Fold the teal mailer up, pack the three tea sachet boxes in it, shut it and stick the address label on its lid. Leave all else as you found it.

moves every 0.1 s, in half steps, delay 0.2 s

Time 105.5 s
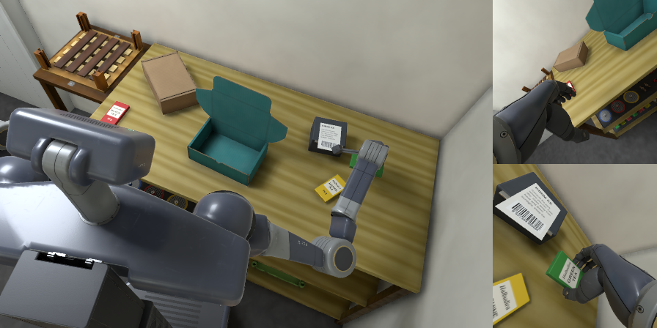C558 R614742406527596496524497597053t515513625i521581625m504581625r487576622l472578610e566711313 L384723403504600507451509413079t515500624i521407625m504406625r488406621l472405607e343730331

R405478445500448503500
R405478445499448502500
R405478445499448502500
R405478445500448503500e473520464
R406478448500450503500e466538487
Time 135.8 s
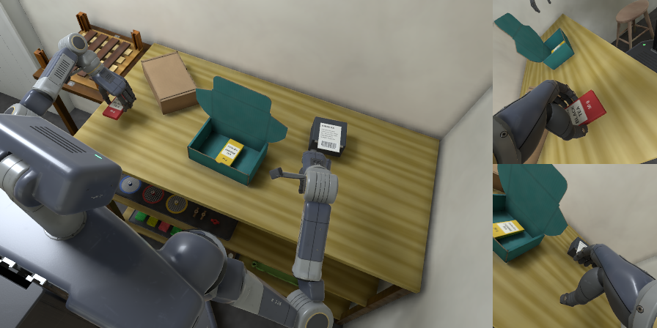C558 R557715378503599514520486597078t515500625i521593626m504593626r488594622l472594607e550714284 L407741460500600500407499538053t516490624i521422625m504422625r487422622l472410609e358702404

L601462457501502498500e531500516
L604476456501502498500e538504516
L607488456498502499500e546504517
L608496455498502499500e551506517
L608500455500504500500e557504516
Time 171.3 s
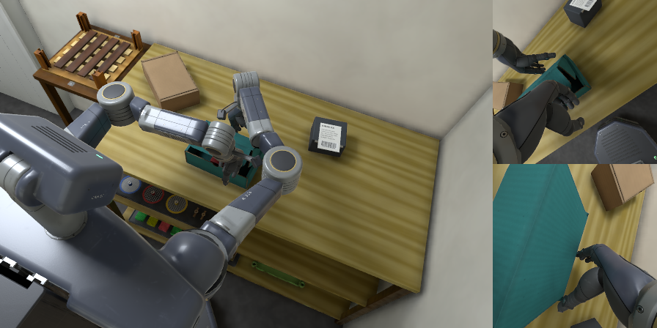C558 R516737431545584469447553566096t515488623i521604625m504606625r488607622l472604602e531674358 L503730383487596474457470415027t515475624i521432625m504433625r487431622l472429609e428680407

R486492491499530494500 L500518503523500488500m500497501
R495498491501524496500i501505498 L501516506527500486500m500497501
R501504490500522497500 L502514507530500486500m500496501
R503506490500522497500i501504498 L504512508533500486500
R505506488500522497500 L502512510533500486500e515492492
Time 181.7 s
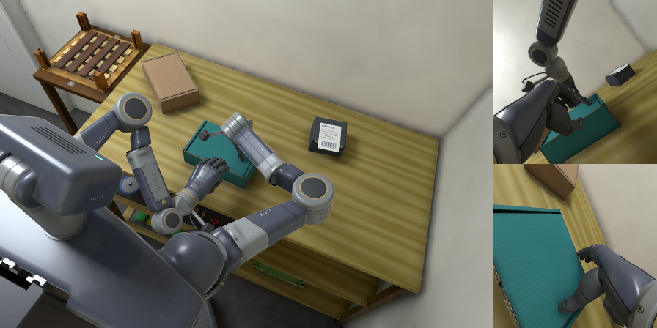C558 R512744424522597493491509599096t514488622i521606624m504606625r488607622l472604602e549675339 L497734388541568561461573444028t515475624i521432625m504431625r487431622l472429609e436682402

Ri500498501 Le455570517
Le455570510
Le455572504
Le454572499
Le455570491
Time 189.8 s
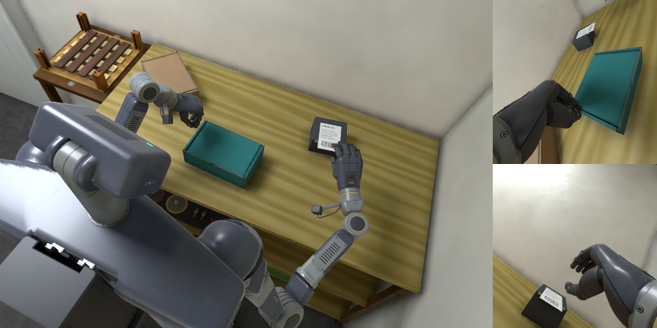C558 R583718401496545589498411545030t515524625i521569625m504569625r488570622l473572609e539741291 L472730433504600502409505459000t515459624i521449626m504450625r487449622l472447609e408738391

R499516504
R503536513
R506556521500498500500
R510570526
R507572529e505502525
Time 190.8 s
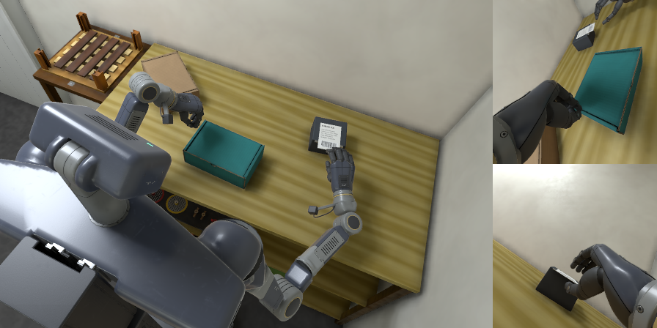C558 R587742413495545589498411545030t515524625i521569625m504569625r488570622l473572609e540742301 L472730433504600502409505459000t515459624i521449626m504450625r487449622l472447609e408738391

R504502527
R502498525
R502498523
R503498521
R503498518
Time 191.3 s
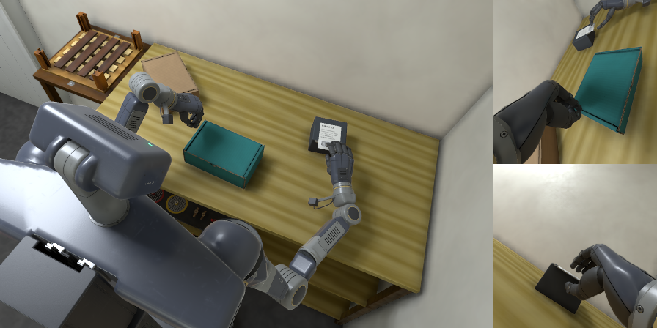C558 R588743421495545589498411545030t515524625i521569625m504569625r488570622l473572609e544740307 L472730433504600502409505459000t515459624i521449626m504450625r487449622l472447609e408738391

R501498514
hold
hold
hold
hold
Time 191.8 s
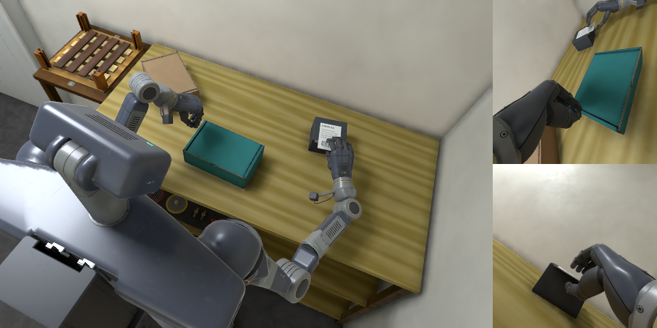C558 R589743424495545589498411545030t515524625i521569625m504569625r488570622l473572609e545739309 L472730433504600502409505459000t515459624i521449626m504450625r487449622l472447609e408738391

Rt500505500i500496500m500496500r500495500l500496500
Ri500495500r500494500l500495500
Rt500505500i500495500m500495500r500494500l500495500
Rt500505500i500495500m500495500r500494500l500495500
Rt500504500i500495500m500495500r500494500l500495500
Rt500504500i500494500m500495500r500494500l500495500
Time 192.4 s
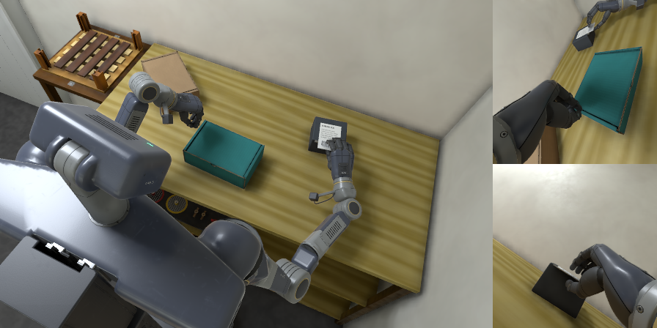C558 R589743424495545589498411545019t515530625i521564626m504563625r488563622l473566609e545739309 L472730433504600502409505459000t515459624i521449626m504450625r487449622l472447609e408738391

Rt500505500i500494500m500495500r500494499l500494500
Rt500505500i500494500m500495500r500494499l500494500
Rt500505500i500494500m500495500r500494500l500494500
Rt499505500i500494500m500495500l500494500
Rt499505500m500495500r500497500
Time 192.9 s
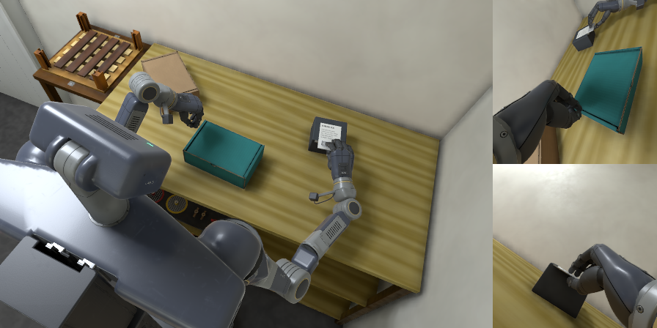C558 R589743424495545589498411545004t516537625i521555626m504556625r488554621l473558610e545739309 L472730433504600502409505459000t515459624i521449626m504450625r487449622l472447609e408738391

Rt500505498i500496498m500499499r500496500l500495500
Rt501513495i499492496m500498498
Rt502520492i499488495m501496497r500497499
Rt502520491i499487494m501495497r501496498
Rm501494498r501495498l500498500
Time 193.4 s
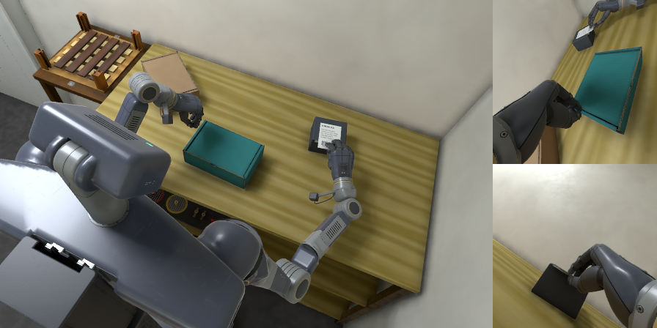C558 R589743424495545589497411545000t515540624i521553626m504554625r487551623l473551610e545739309 L472730433505600502409505459000t515459624i521449626m504450625r487449622l472447609e408738391

Rt502519492i498486494
Rm500495498
hold
R498504499
hold
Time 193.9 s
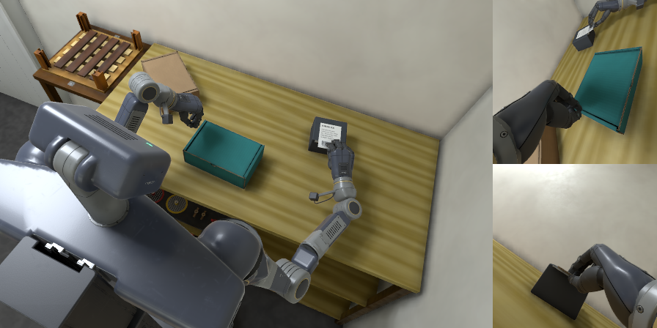C558 R589743424495545589497411545000t515541624i521553626m504553625r488550622l473549610e545739309 L472730433505600502409505459000t515459624i521449626m504450625r487449622l472447609e408738391

hold
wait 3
R498502496
R497500495
R496496489
R494490482t503518493r501495497
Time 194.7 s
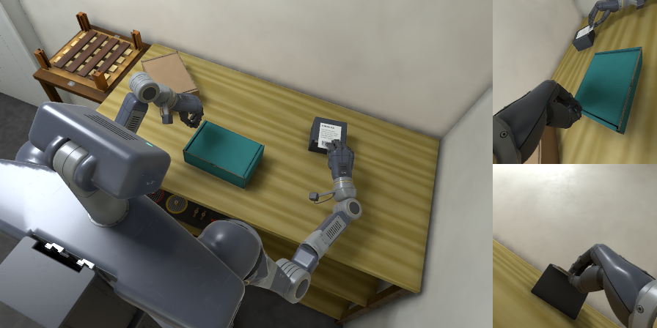C558 R589743424495545589497411545000t515541624i520553626m504553625r487551622l473549610e545739309 L472730433504600502409505459000t515459624i521449626m504450625r487449622l472447609e408738391

R494486476e499500479
R493482471
R493484474
R494486479t503516493r500501500
R494482476
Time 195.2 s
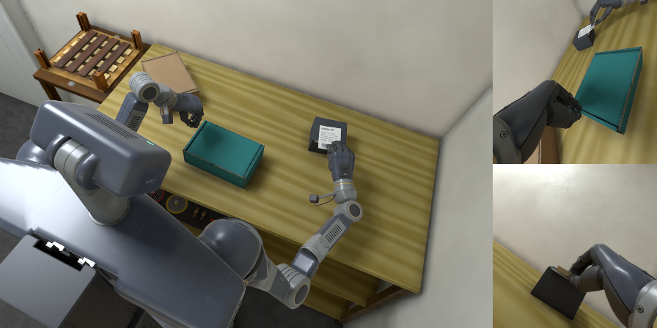C558 R588740419495545589498411545000t515542623i520552625m504553625r488546620l473549610e544740304 L472730432505600502409505459000t515459624i521449626m504450625r487449622l472447609e408738391

R493476471
R490470465
R489466463
R491464464
R493464468500498500500
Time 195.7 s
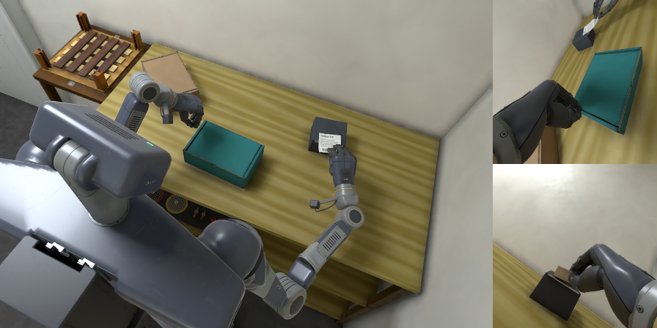C558 R586734412495546589498411545000t515542623i520552625m504553625r488548620l473549610e540742298 L472730433504600502409505459000t515459624i521449626m504450625r487449622l472447609e408738391

R493462471e502496476
R493462471e502496476
R494468476e498498483
R494476482e499498489
hold
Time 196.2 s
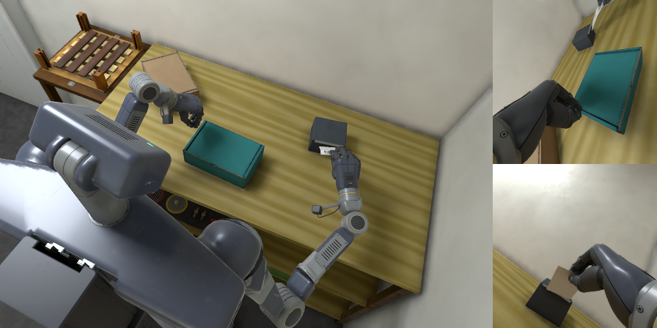C558 R585724403495546589497411546000t515542623i520552625m504553625r488548620l473549610e539741292 L472730433504600502409505459000t515459624i521449626m504450625r487449622l472447609e408738391

R497496497
hold
hold
R477494502500490500500
R451488509500480500500
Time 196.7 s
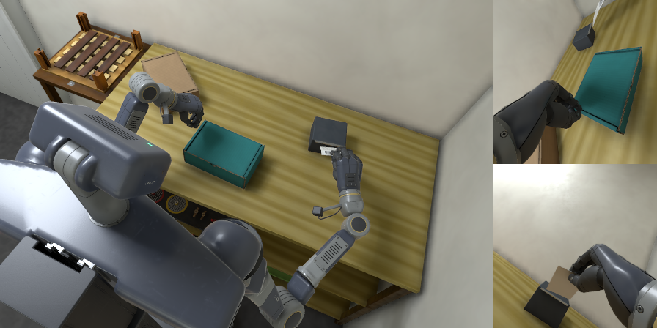C558 R584722402495546589497411546000t515542623i520552625m504553625r488548620l473549610e539741291 L472730433504600502409505459000t515459624i521449626m504450625r487449622l472447609e408738391

R423486517501468498500
R402488520501458498500e524488512
R396492522500454500500e530486517
R396496522500452500500e527486527
R394498524500452500500e526486537
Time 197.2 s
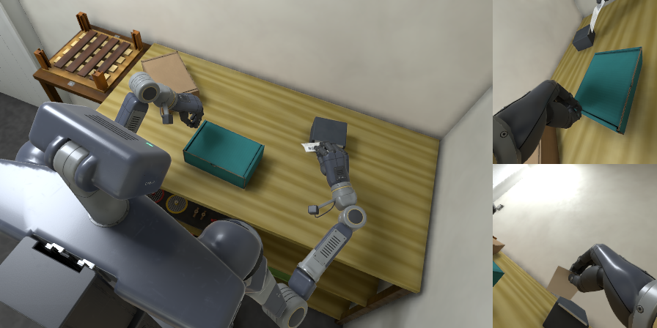C558 R565720406471545584485411543000t515542623i520552625m504553625r488548620l473549610e544739294 L472730433504600502409505459000t515459624i521449626m504450625r487449622l472447609e408738391

R393500525500454500500e527484543
R391500524500454500500t504515494m500494497e526482550
R391500524500452500500e525480560
R393500525500452500500e523478569
R393498525502454501500e517476577
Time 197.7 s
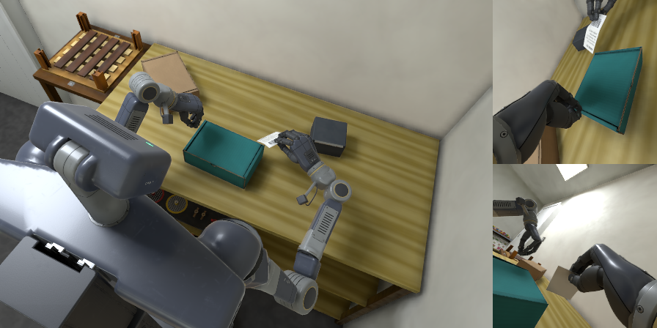C558 R535720412437546563468411532000t515542623i520552625m504553625r488548620l473549610e551735306 L472730433504600502409505459000t515459624i521449626m504450625r487449622l472447609e408738391

R392498527502454501500e509474586
R395500527500456500500e503470591
R414500519500464500500
R437498513500474500500
R466498506500488500500
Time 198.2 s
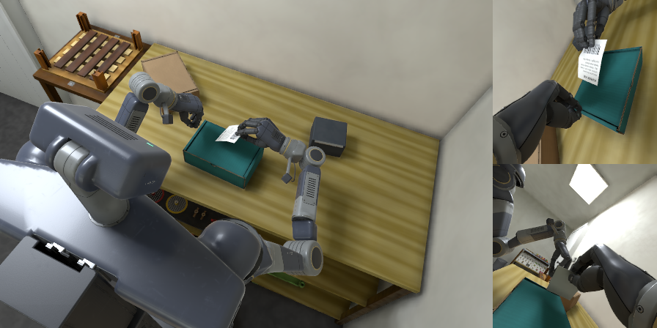C558 R506720418416545531457411515000t515542623i520552625m504553625r488548620l473549610e553728329 L472730433504600502409505459000t515459624i521449626m504450625r487449622l472447609e408738391

hold
hold
hold
hold
hold
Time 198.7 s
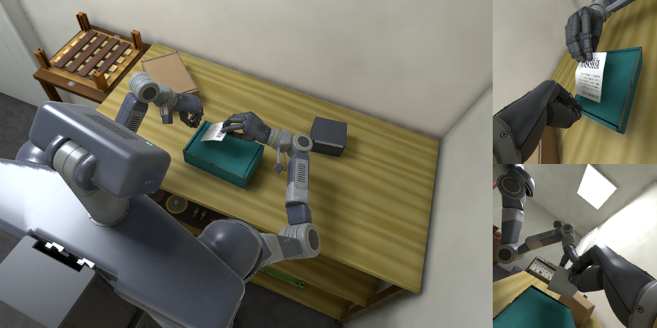C558 R500720419414545524456411512000t515542623i520552625m504553625r488548620l473549610e552727332 L472730433505600502409505459000t515459624i521449626m504450625r487449622l472447609e408738391

R501500498
hold
hold
hold
R503506497 L503500497
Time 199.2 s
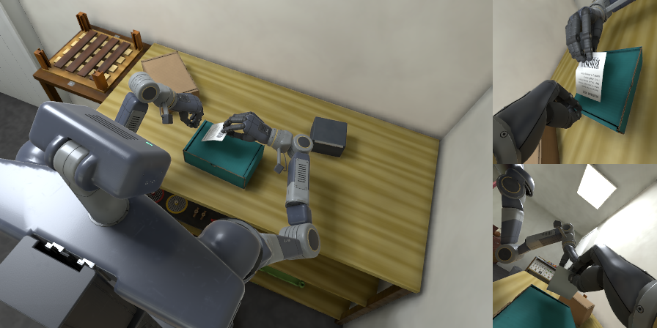C558 R500720420414545524456411512000t515542623i520552625m504553625r488548620l473549610e552727332 L472730433505600502409505459000t515459624i521449626m504450625r487449622l472447609e408738391

R508514496 L504502495
R509522495 L505506494
R509530495 L508506494
R511534493500500497500 L511506493500502500500
R512532492499500494500e504496498 L511508493
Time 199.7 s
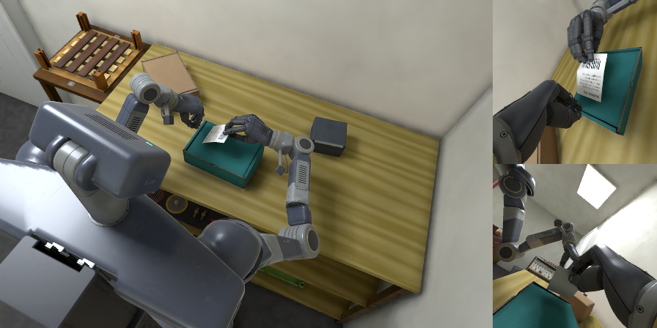C558 R502724419414545524457411512000t515542623i520552625m504553625r488548620l473549610e551728332 L473731432504600502409505459000t515459624i521449626m504450625r487449622l472447609e409739390

R512532492498500493500 L508508494
R512532492498500493500 L508506494
R510532491498500493500 L508506494
R509530492498500493500 L508508494
R508526494498500493500 L507506495
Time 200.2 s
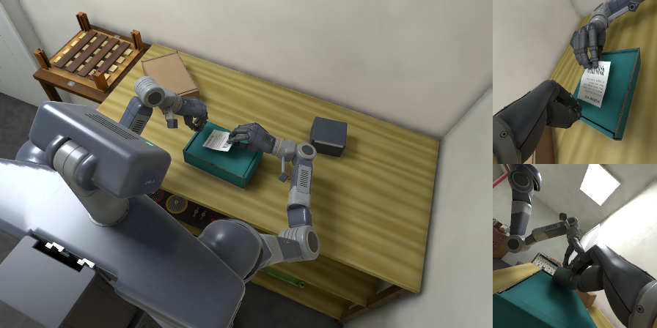C558 R505734417416549523452413513000t515542623i520552625m504553625r488548620l473549610e551728331 L476733431504600502408505460000t515459624i521449626m504450625r487449622l472447609e409740389

R504518495 L507504495
L509504492
R498502499 L513504490
L521506487
L528510485
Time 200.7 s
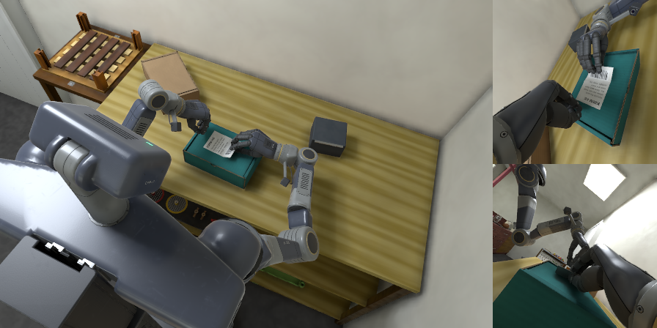C558 R507739417418553523449415514000t515542623i520552625m504553625r488548620l473549610e551728330 L479735429504600502408505460000t515459624i521449626m504450625r487449622l472447609e410740388

L530512483
L526512485
L516512490
L507514495
L501514496
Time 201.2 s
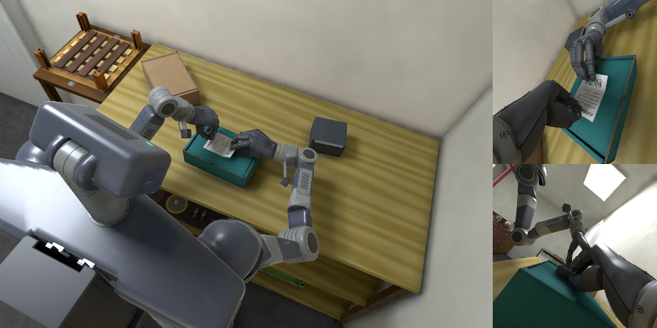C558 R507739417418553523449415514000t515542623i520552625m504553625r488549620l473549610e551728330 L486738426504600502408505460000t515459624i521449626m504450625r487449622l472447609e412741387

L500514497
L498510499
L498508499
L498508499500502500500t501491497i499506498m501502499
Lt502485494i499509496m501503498
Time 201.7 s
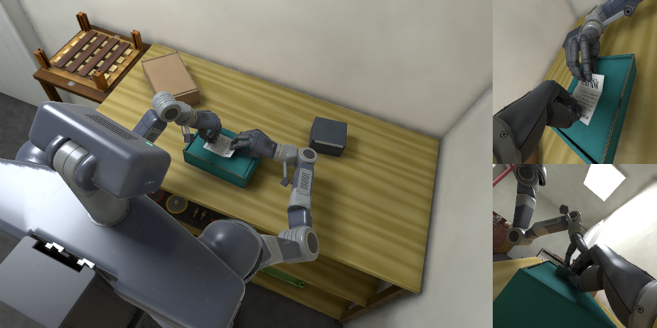C558 R507739417418553523449415514000t516542623i520552625m504552625r488549620l473549610e551728330 L487741425505600502409505460000t515459624i521449626m504451625r487449622l472447609e412742385

Lt502484494i499510496
hold
Rt502511496i500490496m500497498 Lm500503499
Rt501504499i500497499m500499500 Li498509496
Rt500499500i500501500m500501500r500501500l500501500
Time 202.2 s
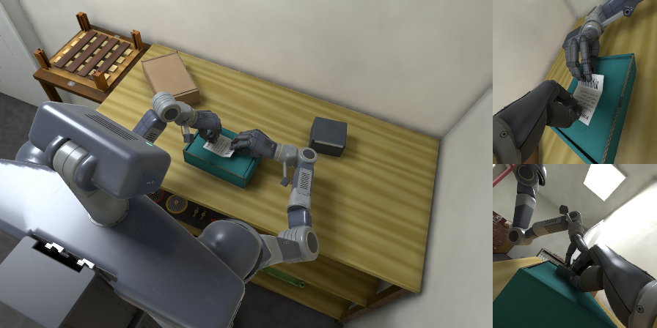C558 R507739417418553523449415514000t516542624i520552625m504551624r488549621l473549610e551728331 L487741426505600503408506461000t515457623i522450625m505451624r487449622l472447609e412742385

Rt500498500i499502500m500503500r500502500l500503500
Rt500497500i499504500m500504500r500503500l500504500
Rt500496500i500505500m500505500r500505500l500505500
Rt500492500i500508500m500508501r500509500l499512500
Rt500491500i501506500r500510501l500512500
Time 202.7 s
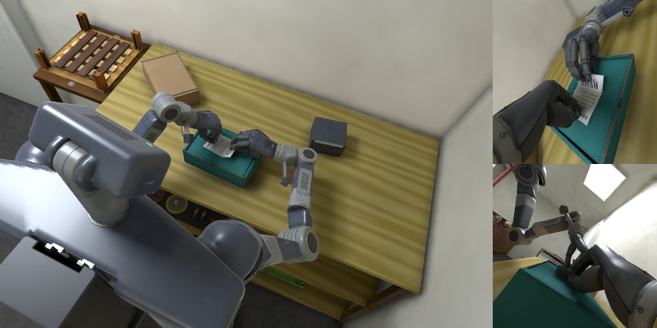C558 R507739417418553523449415514002t515538624i520555626m504555624r488551621l473552610e551728331 L487741425505600503408506461000t514456623i521450625m504451625r487449622l472447609e412742384

Rt500492500l500508500
Rt500492500l500504500
R501500498t499491501
hold
R504500498t499491502
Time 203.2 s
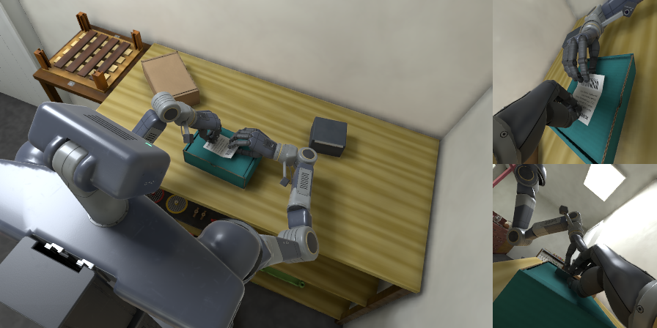C558 R506739417418553523449415514015t515533623i521562626m504562625r488562621l472565610e551728331 L487741425505600503408506461000t514456623i521449625m504451625r487449622l472447609e412742384

R508498496
R512494495t499491502
R519490490500500500500
R527488486500502503500e513494490
R533488483500506500500t501496501
R539486478498512496500
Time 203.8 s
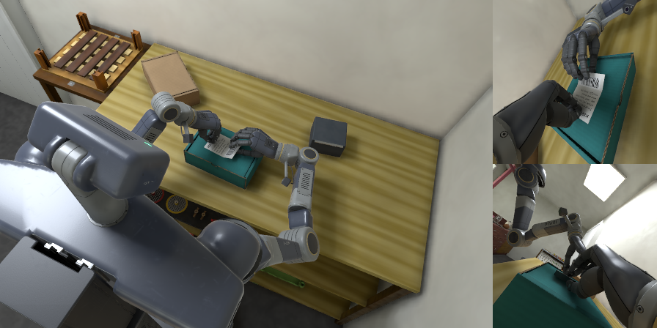C558 R509737415418552523450415514021t514526625i521562626m504562625r488562621l472565610e552728329 L487741425506600502408506461000t514456623i521449626m504451625r487449622l472447609e412742385

R550486468493522489500t501501500
R554488459490534481500t501506499
R556488458489540478500t500507499e506512399
R554492459488540480500t500506499e503506406
R552504463488534483500e494506422
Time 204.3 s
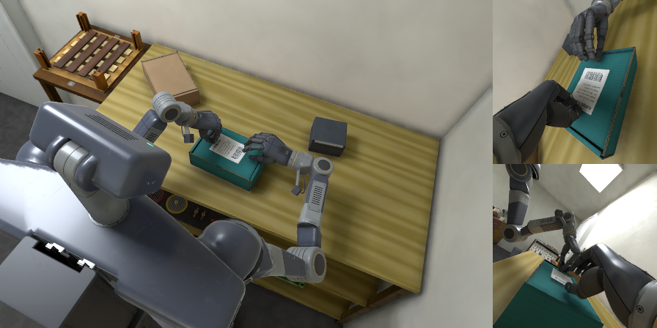C558 R522735408430561536446421529021t515526625i521562626m504562625r488562621l472565610e555731309 L487741425505600503408506461000t514456623i521449625m504451625r487449622l472447609e412742384

R545518467493528486500e488508443
R532540480496516492500 Lt502494498i499506498m500502499
R516558490 L496506499t501500500i500503499m499500500
R494562501 Li500502499
R477552509 Lt501500499
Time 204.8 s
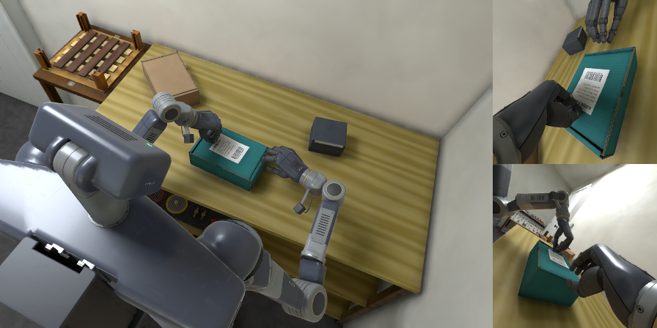C558 R535741400448572547447430548016t515531624i521562626m504562625r488562621l472565610e551734296 L487741425505600503408506461000t514457623i521449626m504451625r487449622l472447609e412742384

R469534513 Lm501500500
R464516515e496504507 Lt501496498i500503499m501501499
R469506513 Lt502489496i500506498m501502499
R477502509i500504501m500502501 L500504497t503484494i499508497m500505498r500504500l500504500
R482502506i500506501m500504501 L508504494
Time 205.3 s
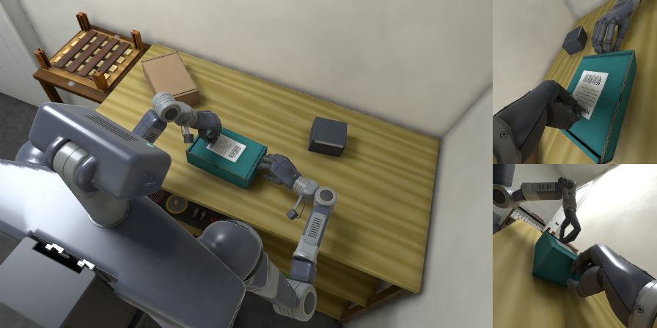C558 R530750403448571547447430548014t515531624i521559625m504560624r488562621l472565610e548737297 L487741426505600503408505461000t512460623i521451625m504451624r487449622l472447609e412742385

Rm500505502 L516504490498500499500t505483494i499507497
Ri501508502m501506502 L526504485
Ri501509503m501507503 L535506480
Ri501510503m501508503 L540506476t510479494i500501500
Ri501511503m500509503 L543506476
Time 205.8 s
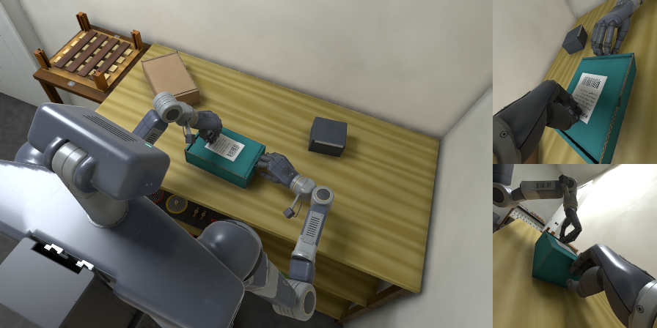C558 R529750403448571548447430548012t515531624i521558624m504558624r488562621l472565610e547737298 L489741425504600503409505460000t504465624i520459622m504453624r487453622l472451609e413742385

Ri500510502 L540506476i500499500m501501499r500496500l500498500
Rm500505501 L532506480m501505498r500500499l501500500
L529506480i500501500
Rm500502500 L528506482l500501500
Rm500501500 L532506480
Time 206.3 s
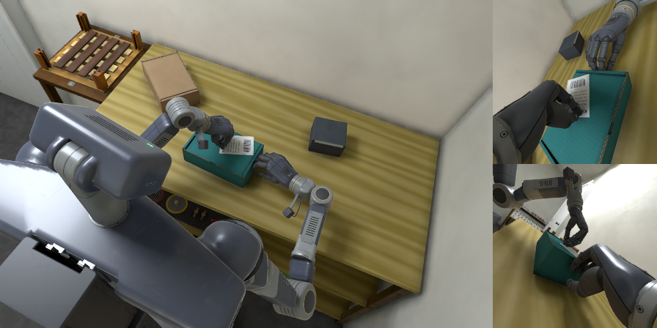C558 R529751404448572547447430548019t515531624i521564626m504565626r488562621l472565610e547737298 L499741420505600503408505460000t508459624i520458622m504450625r487452622l473450609e418740387

Ri500506501 L538506477
Rm500503501 L540506474
L540504474
Ri501510502 L536504475t519475494
Ri501511503m500506503 L529502477
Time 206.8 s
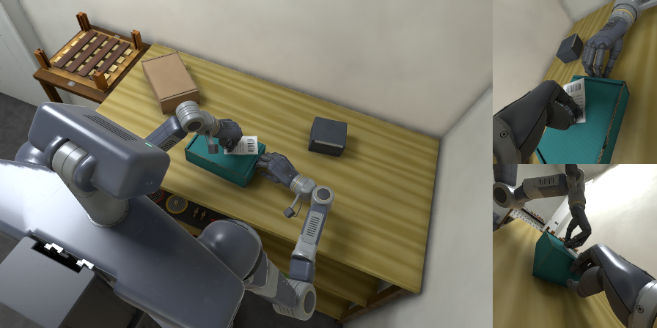C558 R530750404449571548447430548014t515531624i520560624m504560624r488562621l472565610e547737297 L505741417503600503409504459000t496468623i520460622m504455623r487453621l472451609e422739388

R483502499i502513503m500508503 L522502479
R487504497
R491504495i502515503m501509503
R493502496i502515503m501509503
R490502499i502515503m500509503
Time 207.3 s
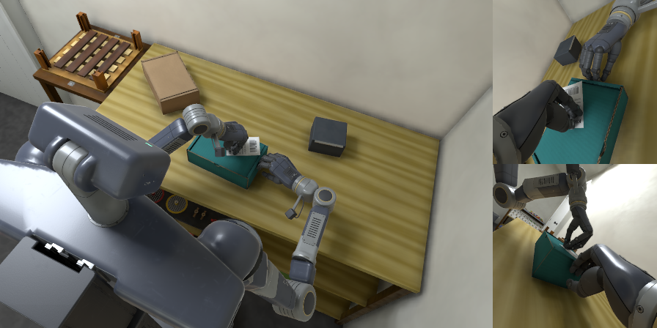C558 R531750403448571548448430548014t515531624i521559624m504560624r488562621l472565610e547737297 L508741415503600503409504460000t492472623i520460622m504456622r487453621l472451609e423738388

L512502489
R483500502i501514503m500508503
hold
R483498502t500496500i501519502m500512502r499505500l500504500 Lt521472494i500499500r500500501
R487486500t500487500i501529500m500520500r499514500l500511500 L510494488t519481498i500490503m499491503r499492502l498493501
R493470496t500484500i501536498m501522499r500513500l500515500 L509482489t515500501i502472506m499477505r499481502l497482502
